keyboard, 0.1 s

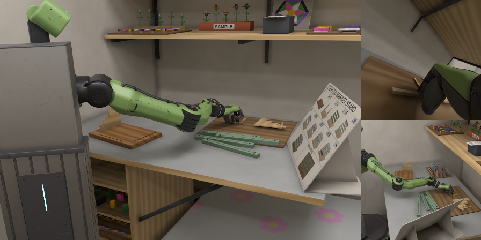R 264 541 1664, 45 85 28, 72 -53 44, 0, tips 21 44 80, 17 50 125, 6 43 74, -10 40 66. Base. Camera 559, -1 30 95, 100 3 0

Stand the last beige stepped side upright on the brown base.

> a4 s4
